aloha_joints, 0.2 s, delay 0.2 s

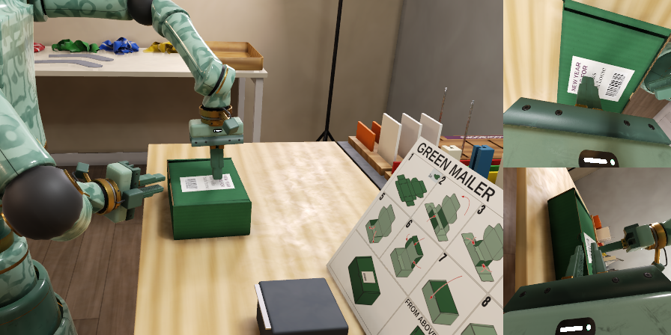R joints 51 41 -112 117 -47 -65 45, 374 -36 93, 76 64 -13, 17 1 99, 15. L joints 98 0 -120 70 121 -72 -3, 506 -18 102, 4 -2 -100, -100 0 -4, 0. Torso joints 360. Base. Camera 357 -1014 542, 20 90 -39, 98 -20 4
[1.706, -0.007, -2.087, 1.221, 2.112, -1.253, -0.047, 0.00, 0.888, 0.717, -1.955, 2.042, -0.819, -1.138, 0.793, 0.14, 0.360, 0.000, 0.000, 0.000]

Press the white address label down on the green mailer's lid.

[1.648, -0.041, -2.059, 1.063, 2.134, -1.291, -0.144, 0.00, 0.885, 0.697, -1.946, 1.982, -0.846, -1.110, 0.828, 0.14, 0.360, 0.000, 0.000, 0.000]
